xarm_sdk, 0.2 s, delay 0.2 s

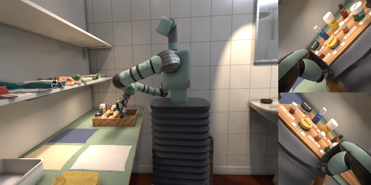R 439 -263 116, -4 -1 -100, 99 10 -4, 0, tips 14 35 103, 17 47 105, 4 47 104. L 419 -78 116, -3 0 -100, -99 -10 3, 0, tips 16 -37 103, 17 -46 105, 4 -43 103. Base. Camera 14 1196 438, 19 -97 -14, -98 -19 -4
right.set_servo_cartesian([439.0, -262.6, 116.0, -177.9, 0.1, 95.7])
right.set_gripper_position(0)
right.move_thumb(13.9, 35.3, 102.9)
right.move_index(17.1, 47.1, 104.8)
right.move_middle(3.6, 46.8, 104.3)
left.set_servo_cartesian([418.9, -78.2, 116.1, 178.1, 0.0, -84.5])
left.set_gripper_position(0)
left.move_thumb(16.3, -37.2, 102.7)
left.move_index(16.7, -46.3, 104.9)
left.move_middle(4.2, -42.8, 102.7)
base.move(0.0, 0.0, 0.0)

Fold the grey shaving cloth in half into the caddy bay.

right.set_servo_cartesian([457.1, -260.9, 98.3, -179.0, 0.0, 95.9])
right.move_thumb(16.8, 61.3, 88.4)
right.move_index(16.5, 26.9, 94.6)
right.move_middle(4.3, 37.9, 100.2)
left.set_servo_cartesian([436.8, -76.6, 97.8, 179.2, 0.2, -84.4])
left.move_thumb(16.7, -62.2, 87.5)
left.move_index(16.4, -26.0, 94.6)
left.move_middle(4.2, -37.0, 99.6)
